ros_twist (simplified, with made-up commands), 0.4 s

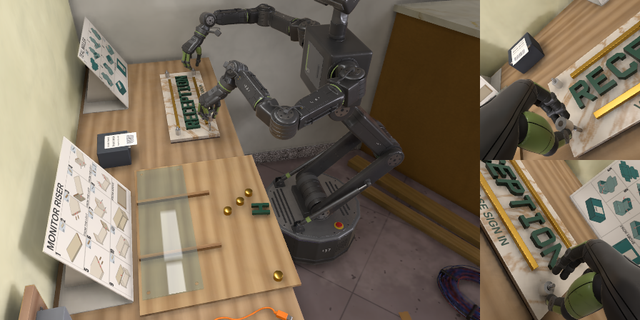R 541 -415 69, 2 0 -100, 88 48 2, 29, tips 15 25 124, 24 69 126, 6 69 125, -10 40 66, -21 39 60. L 534 57 88, 0 -1 -100, -100 1 0, 11, tips 15 -33 124, 23 -59 126, 6 -60 126, -10 -43 55, -22 -42 50. Base. Camera 713 1366 984, -17 -74 -65, -98 21 1

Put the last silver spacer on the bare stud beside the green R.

right_twist: {linear: {x: 0.000, y: 0.000, z: 0.000}, angular: {x: 0.00, y: 0.00, z: 0.00}}
right_gripper: {position: 0.030}
right_thumb: {thumb_x: 0.000, thumb_y: 0.000, thumb_z: 0.000}
right_index: {index_x: 0.000, index_y: 0.000, index_z: 0.000}
right_middle: {middle_x: 0.000, middle_y: 0.000, middle_z: 0.000}
right_ring: {ring_x: 0.000, ring_y: 0.000, ring_z: 0.000}
right_little: {little_x: 0.000, little_y: 0.000, little_z: 0.000}
left_twist: {linear: {x: 0.002, y: -0.001, z: -0.008}, angular: {x: 0.00, y: 0.00, z: 0.00}}
left_gripper: {position: 0.000}
left_thumb: {thumb_x: 0.000, thumb_y: 0.000, thumb_z: 0.000}
left_index: {index_x: 0.000, index_y: 0.000, index_z: 0.000}
left_middle: {middle_x: 0.000, middle_y: 0.000, middle_z: 0.000}
left_ring: {ring_x: 0.000, ring_y: 0.000, ring_z: 0.000}
left_little: {little_x: 0.000, little_y: 0.000, little_z: 0.000}
cmd_vel: {linear: {x: 0.000, y: 0.000}, angular: {z: 0.000}}
